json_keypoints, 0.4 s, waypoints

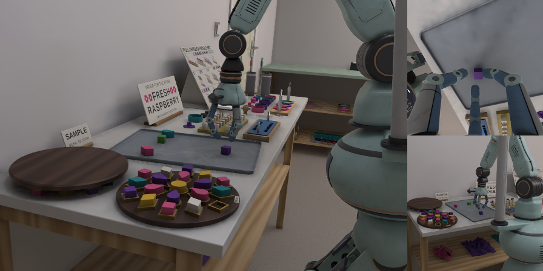R 344 118 68, -1 1 -100, 82 -58 -1, 33, tips 0 -25 147, 21 12 147, -21 13 147. Base. Camera -58 1112 365, 41 -87 -27, -89 -44 5
{"arm": {"points": [344.8, 117.6, 188.4, 321.9, 133.7, 68.7, 365.2, 102.9, 68.1], "thumb": [0.0, -24.9, 146.8], "index": [20.8, 11.9, 146.9], "middle": [-21.4, 12.6, 147.1]}, "base": [0.0, 0.0, 0.000]}

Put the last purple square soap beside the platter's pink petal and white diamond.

{"arm": {"points": [349.7, 104.6, 172.6, 327.6, 119.7, 52.6, 371.7, 89.3, 52.6], "thumb": [0.0, -25.0, 146.8], "index": [21.6, 11.9, 146.9], "middle": [-21.5, 12.7, 147.0]}, "base": [-0.2, 0.1, 0.000]}
